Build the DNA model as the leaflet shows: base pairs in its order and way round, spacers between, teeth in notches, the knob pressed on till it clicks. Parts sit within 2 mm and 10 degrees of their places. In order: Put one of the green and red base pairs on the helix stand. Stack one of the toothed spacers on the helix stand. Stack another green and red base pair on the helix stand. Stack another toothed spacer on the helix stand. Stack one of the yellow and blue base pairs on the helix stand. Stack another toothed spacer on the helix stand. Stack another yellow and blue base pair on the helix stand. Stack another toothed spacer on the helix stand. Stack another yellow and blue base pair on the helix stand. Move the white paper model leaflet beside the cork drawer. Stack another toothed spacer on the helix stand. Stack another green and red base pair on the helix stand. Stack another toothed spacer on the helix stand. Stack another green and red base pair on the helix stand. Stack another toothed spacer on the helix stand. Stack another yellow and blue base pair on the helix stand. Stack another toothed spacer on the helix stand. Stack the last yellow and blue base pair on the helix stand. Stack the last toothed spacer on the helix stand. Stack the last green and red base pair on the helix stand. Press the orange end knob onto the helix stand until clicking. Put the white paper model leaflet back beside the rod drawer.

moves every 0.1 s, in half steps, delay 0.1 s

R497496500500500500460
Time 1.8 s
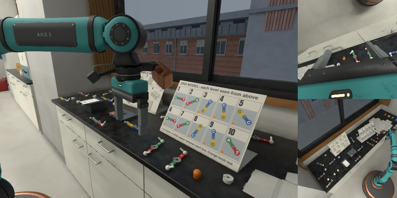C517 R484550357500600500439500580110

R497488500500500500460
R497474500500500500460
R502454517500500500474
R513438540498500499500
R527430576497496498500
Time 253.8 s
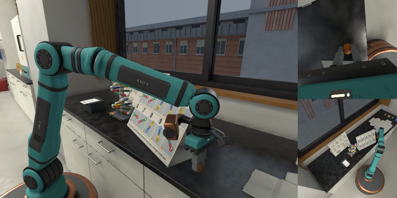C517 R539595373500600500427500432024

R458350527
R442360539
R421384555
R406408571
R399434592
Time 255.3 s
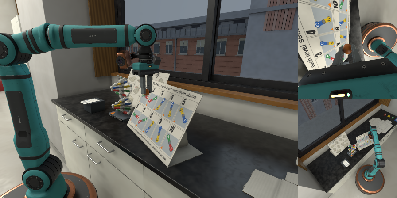C517 R493544432500600499427499432024

R429468640
R429468640503498500500
R429468640
R430470641
R430472641
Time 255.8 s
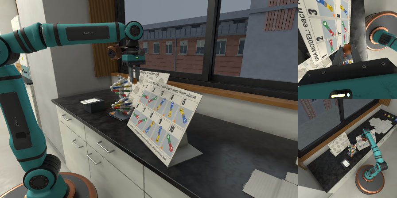C517 R476537465500600499427500431024

R431474642
R430474644
R431478639
R434482633
R443490614
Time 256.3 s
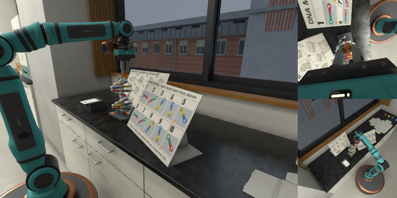C517 R462532493501600499427500431024

R452500594
R469510563
R484514536
R494512516
hold
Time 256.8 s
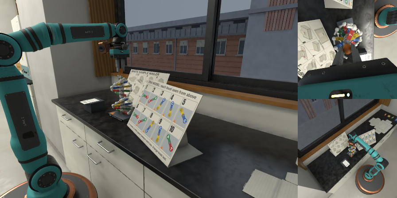C517 R453532511500600500428500431024

hold
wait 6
R498498496
hold
hold
hold
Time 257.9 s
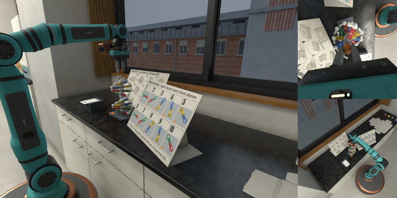C517 R453533512500600500428500431024

hold
R500506497
R500514497
R500520497
R500520497
R499518499
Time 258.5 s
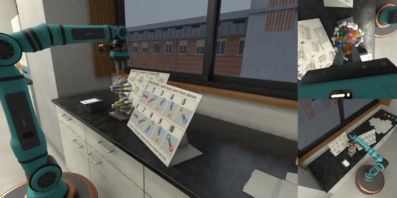C517 R453536512500600500428500431024

R499518499
R499516499
R499516499
R499516499
R499520499
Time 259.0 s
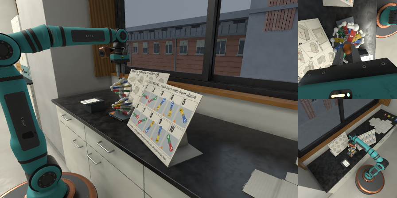C517 R453539512500600500428501431024

R499520499
hold
hold
R499510499
R499502499
R499496499
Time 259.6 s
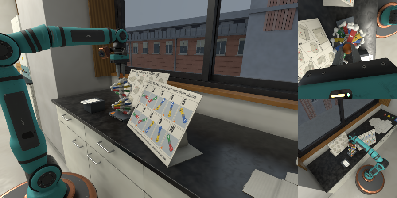C517 R453539512500600500428500431024

R499494499
R499492499
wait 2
R499492499500500500522
R499490499
hold
R499494499
R500488497
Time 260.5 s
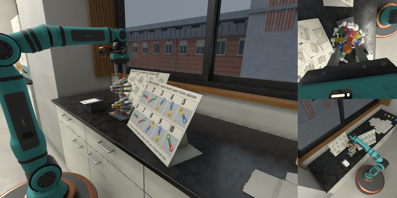C517 R453538512500600500428501431046

R504476493
R525466477501508501500
R547464459504518501500
R561470448513540501500
R561478448517560500500
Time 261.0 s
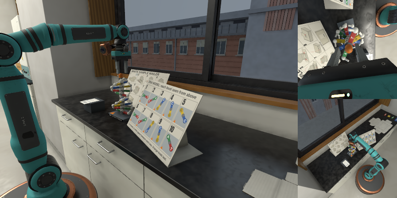C517 R459533508499600502423501436046

R554484452523574497500
R549486458524580495500
R547490459525582492500
R546490459523582490500
R547492459522582486500
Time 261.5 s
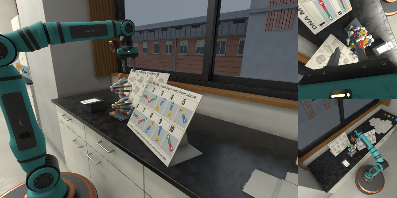C517 R470530499506599516402509481046

R546492459519582483500
R548492458516582479500
R548492460514582478500
R549492459513582474500
R548492458510582473504
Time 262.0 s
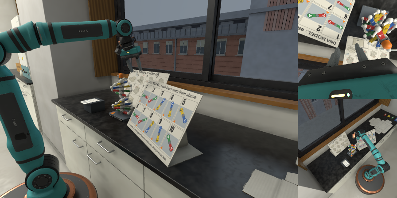C517 R480529490529594519412518544046

R550494458505582472500
R550494459500582472500
R550494459497580472500
R551496460494580473500
R550496460491582473500
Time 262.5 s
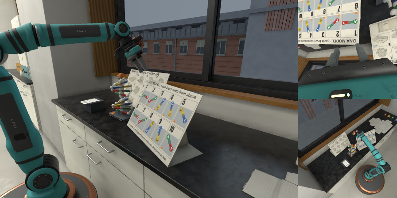C517 R492528481552585497459528587050

R550498459486582474500
R550498457483582476500
R550500457480582478500
R552502458478582483500
R554504457476582486500
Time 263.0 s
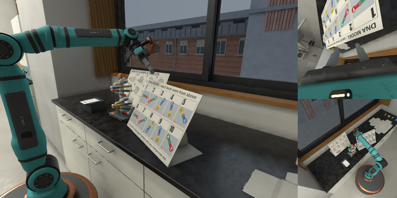C517 R503528471552574457521538590050

R554508456473582491500
R553512456473578492500
R552524457476568496500
R547534459480552500500
R533536471486532500500
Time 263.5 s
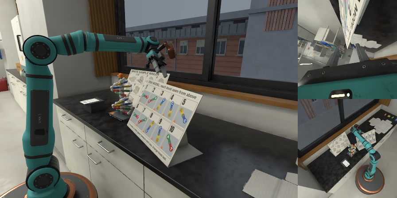C517 R515530462520560423569547555050

R515532483492516500500
R502518496
hold
hold
hold
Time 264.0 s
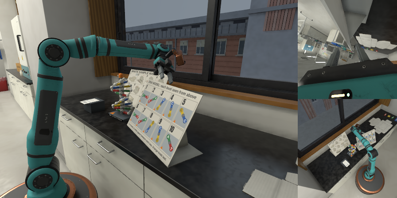C517 R520537458508556417576550541050

hold
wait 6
R497502494
R498508484
R500520466
R502528453
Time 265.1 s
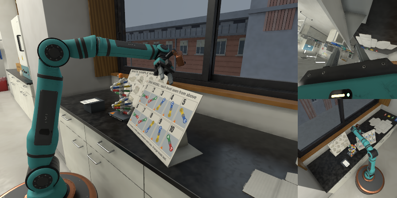C517 R520538457508555417576550541050

R503534447
R504530453
R501522464
R499512476500500500460
R496504488500500500460
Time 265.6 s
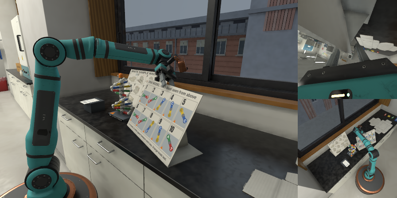C517 R521545446508555417576550541040

R497498496500500500460
hold
hold
hold
hold
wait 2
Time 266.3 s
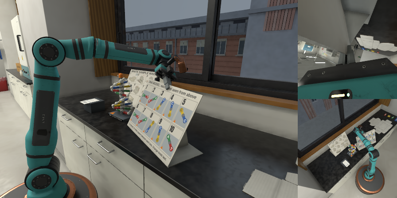C517 R521545446508556417576550541003

R496494501
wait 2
R498488500
R504482499
R520476497
R541478493
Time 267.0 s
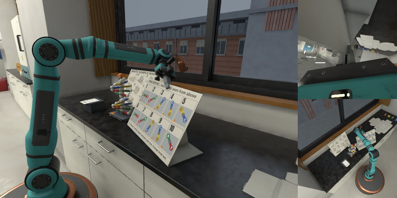C517 R521543446508556417576550541003

R569482491498496500500
R587490489498492500500
R601494489498488500500
R605496486500486500500
R609494486500486500500
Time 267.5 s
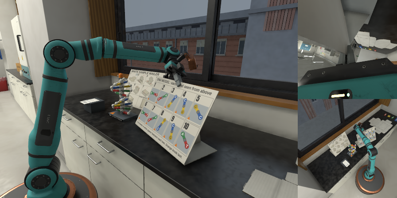C517 R536541444511556418575550544003

R607494486500486500500
R605494487498486500500
R602496487498486500500
R590496489498488500500
R576500491
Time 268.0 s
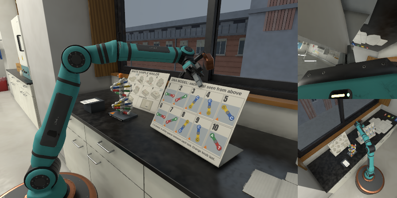C517 R560541441520556419570550552003

R554504493
R534512497
R516514499
R504510500
hold
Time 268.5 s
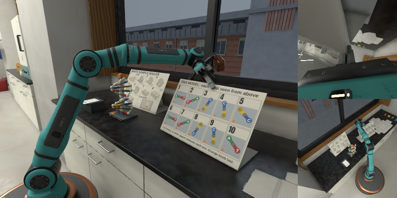C517 R573543439522556420568550554003

hold
R496496500
R496496500498500502500
hold
hold
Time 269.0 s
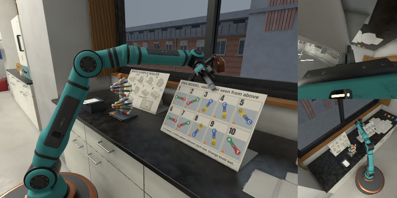C517 R573545439522556420568550554003

R498494500500500500540
R496494500500500500540
R496494500500500500540
R496496502500500500520
R496490512
